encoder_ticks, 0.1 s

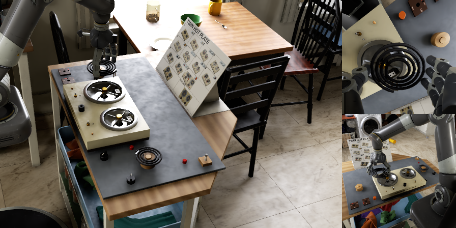R joints 11 24 42 106 -38 66 -31, 528 207 1029, 1 0 -100, 61 79 1, 128, tips 0 -77 177, 30 70 179, 0 75 179, -30 68 179. Torso joints 763. Base. Camera -41 -1405 2050, 40 70 -59, 89 -45 8
2168,2326,2527,3254,1620,2802,1700,128,0,-77,177,30,70,179,0,75,179,-30,68,179,763,0,0,2048

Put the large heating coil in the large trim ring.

2232,2324,2575,3281,1598,2799,1527,114,0,-51,178,30,56,180,0,61,181,-30,52,179,764,0,0,2048
